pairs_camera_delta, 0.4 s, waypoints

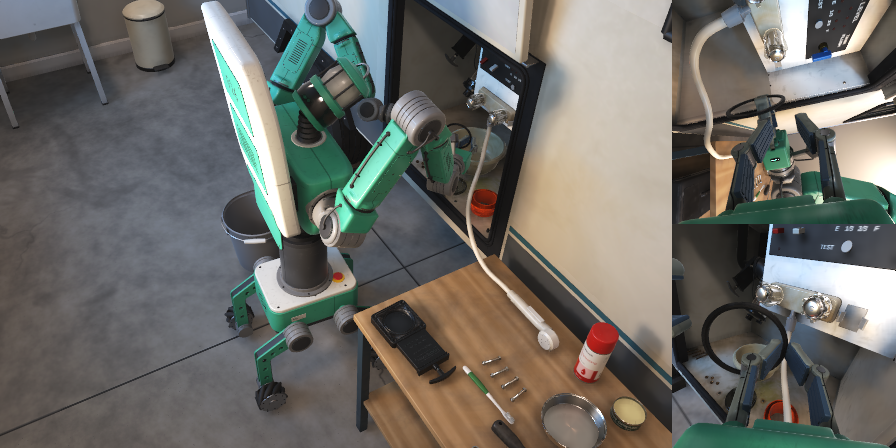R 405 -253 1913, 48 -61 63, 88 32 -36, 7. L 308 -304 1911, 92 25 -29, -2 -72 -69, 30. Base. Camera 2037, -1 -72 -69

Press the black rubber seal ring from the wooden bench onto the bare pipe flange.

R: position x=+0 y=+1 z=-1 grip=-6 | L: position x=+62 y=+17 z=-19 rotation rx=+0.0 ry=-1.5 rz=-1.3 grip=-1 | base forward=+0 left=+0 turn_left=+0.0
